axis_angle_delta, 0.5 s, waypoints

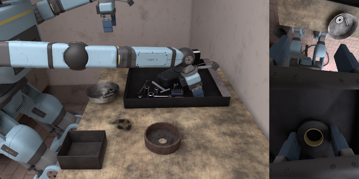R 906 -152 25, 34 4 -94, 13 -99 0, 62. L 540 17 278, 0 0 -100, 0 -100 0, 94. Camera 724 -946 519, -9 85 -51, 100 6 -7

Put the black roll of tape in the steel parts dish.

right position: -2.2 0.2 7.2; rotation: -0.14 0.43 0.89 0.4; gripper: 4.9
left position: 0.0 0.0 0.0
